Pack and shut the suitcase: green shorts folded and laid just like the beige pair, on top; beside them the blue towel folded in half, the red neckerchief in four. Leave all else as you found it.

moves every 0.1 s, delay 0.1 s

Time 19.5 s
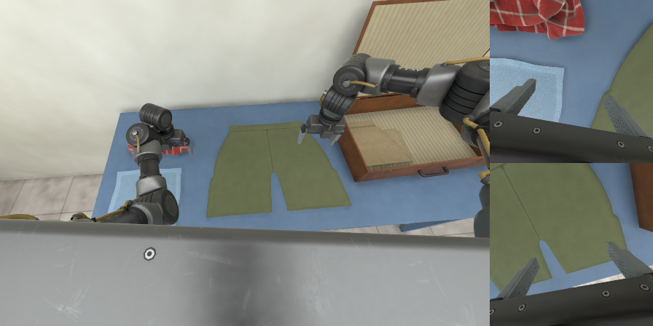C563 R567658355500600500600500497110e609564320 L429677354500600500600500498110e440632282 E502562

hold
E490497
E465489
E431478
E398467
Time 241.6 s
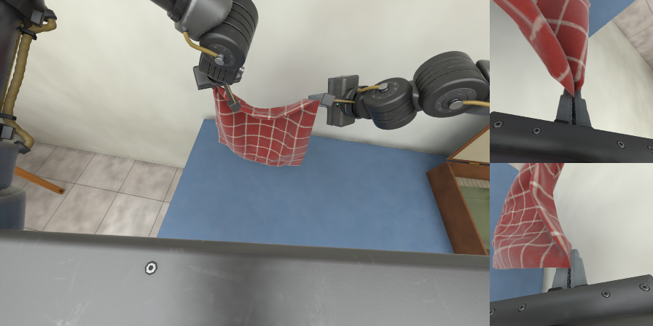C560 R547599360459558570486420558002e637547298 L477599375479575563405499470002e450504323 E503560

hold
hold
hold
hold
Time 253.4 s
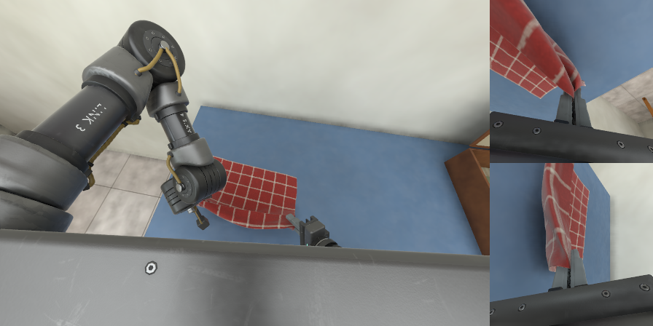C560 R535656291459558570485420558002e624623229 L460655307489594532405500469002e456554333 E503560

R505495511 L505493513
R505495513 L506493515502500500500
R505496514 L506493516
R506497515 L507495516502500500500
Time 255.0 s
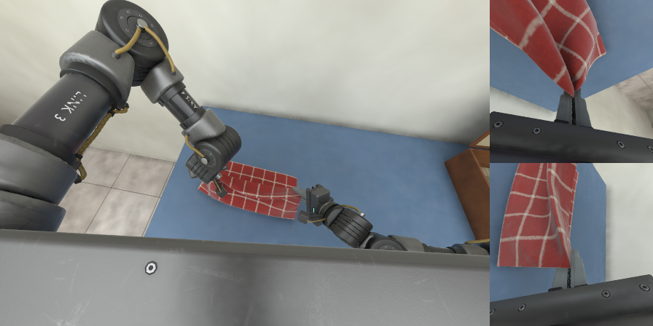C560 R543658315459559570485420558002e636610254 L469654334486588545405501470002e451548334 E503560

R505511515e502495512 L505511514504500501500
R505511514e501496511 L504512514503500501500
R504510513e500497510 L504512513503500501500
R504511513e499498508 L504512513504501501500e499518499
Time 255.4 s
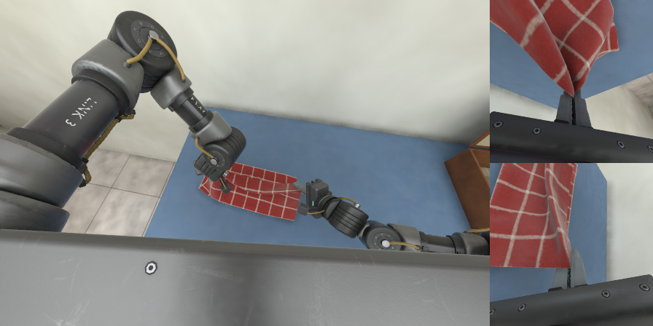C560 R545662322459559570485420558002e636608258 L471658340484586549405500470002e453552333 E503560

R504512512e498499507 L504513512504501501500e495522499
R504512511e498500506 L503513512503500501500e496521499
R503512511e497501505 L503514511503500501500
R503513510e496502505 L504515511503500501500
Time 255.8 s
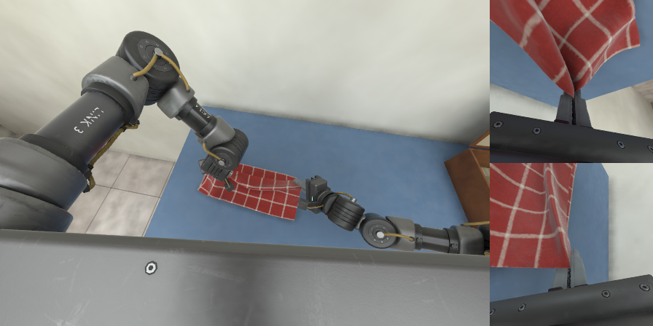C560 R547667327459559570485420558002e636607261 L473664345483583553405500470002e453560333 E503560

R504513510e496502505 L504515510504500501500e500519497
R503514509500500500500e496503504 L503515509e495523496
R502514508e495504504 L502516508503500500500e495522496
R502514507 L502516507503500500500e496522495
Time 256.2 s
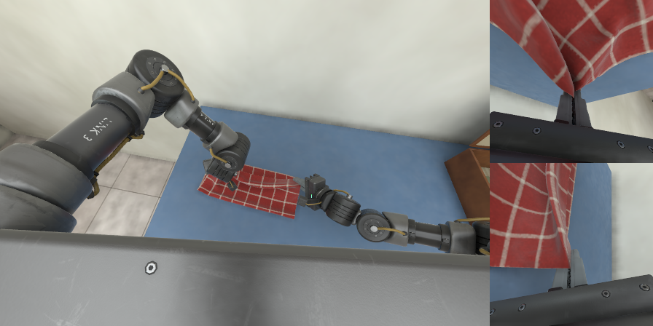C560 R548673331459559570485420558002e633609263 L474671350482580557405500470002e452570331 E503560

R502513506 L502516505503500500500e493524495
R502513505 L502516505502500501500e491525494
R501513504 L501516504502501501500e493521494
R501511503 L500514503502501500500e495516495
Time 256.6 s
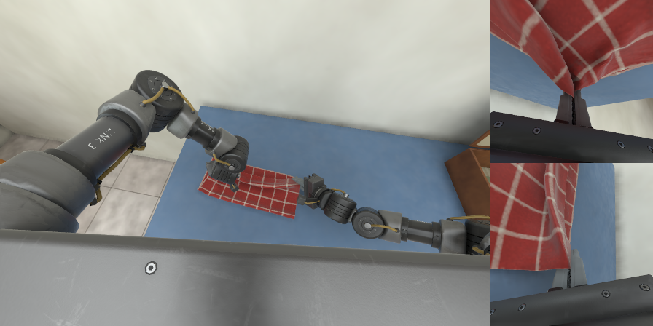C560 R549678334459559570485420558002e632610264 L475676352481578560405500470002e450577329 E503560

R500508502 L500511502e495513496
R500506501 L500507502501500500500e495510497
R500503500 Le497506498
L501501500
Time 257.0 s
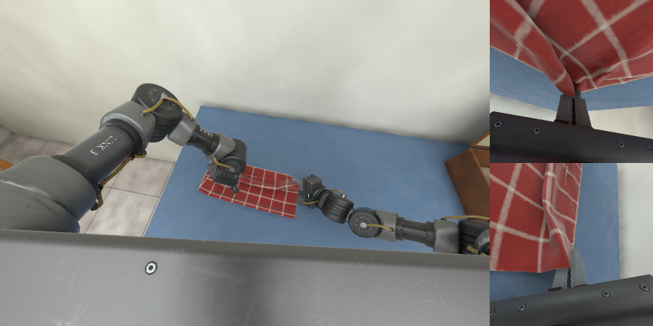C560 R549682335459559570485420558002e630612264 L475682353481577561405500470002e448583327 E503560

hold
hold
hold
R500497499 L499497498
R499495497 L498494496499500500500
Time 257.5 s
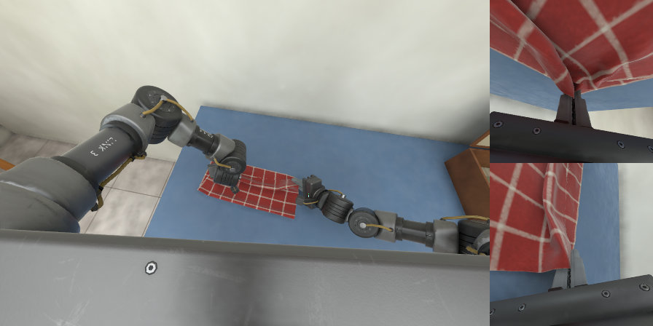C560 R549682335459559570485420558002e630611264 L475682353481577561405500470002e448583327 E503560

R498491494 L496491494
R497489492 L495488492498500499500
R497486490 L495485490498500499500
R496485489 L495484488497499499500
